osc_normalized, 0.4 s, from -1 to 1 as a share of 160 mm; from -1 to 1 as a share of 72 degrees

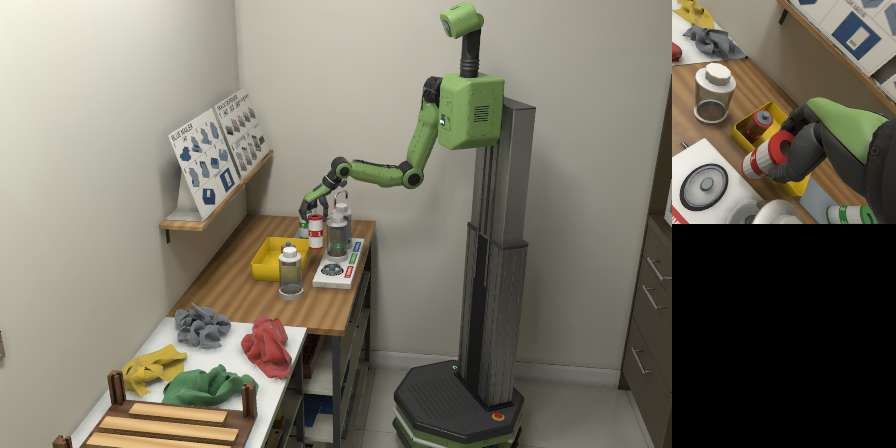R 544 -222 219, 0 0 -100, 98 -20 0, 48, tips 15 12 124, 24 75 125, 7 76 125, -10 42 57. Base. Camera 1221 2078 1141, -29 -88 -37, -95 32 -1

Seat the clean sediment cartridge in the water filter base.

[-0.212, 0.371, -0.200, -0.006, -0.001, 0.144, 0.32, 0.000, 0.000, 0.000, 0.000, 0.000, 0.000, 0.000, 0.000, 0.000, 0.000, 0.008, -0.007, 0.000, 0.000, 0.000]
